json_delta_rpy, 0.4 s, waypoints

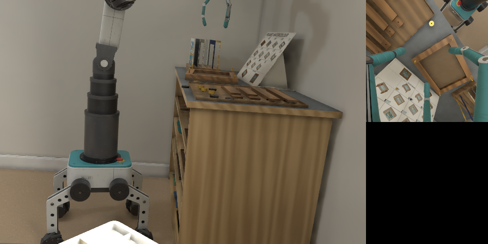R 508 -87 1071, 0 0 -100, -17 99 0, 109, tips 0 -60 200, 53 31 200, -53 31 200. Base. Camera -31 -1727 1016, 24 94 -23, 97 -22 8

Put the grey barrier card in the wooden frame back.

{"arm": {"position": {"x": -1.4, "y": 0.6, "z": 0.8}, "grip": 0.43, "thumb": {"thumb_x": 0.0, "thumb_y": 19.3, "thumb_z": 0.0}, "index": {"index_x": -16.4, "index_y": -9.3, "index_z": 0.0}, "middle": {"middle_x": 16.4, "middle_y": -9.8, "middle_z": 0.0}}}
